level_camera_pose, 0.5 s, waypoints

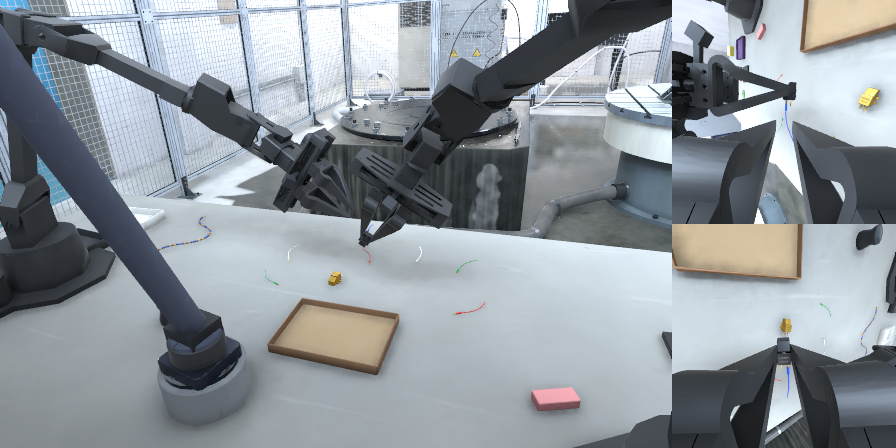R 28 303 615, -49 84 22, -80 -54 26, 11. L -4 279 661, 73 58 -37, -54 82 21, 15. Camera 1240, -3 42 91, 100 7 0
R507576404451584522420446526011 L499570415573558463446582521015

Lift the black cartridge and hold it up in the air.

R506575406447582524424442530001 L500570415573558463446582521015
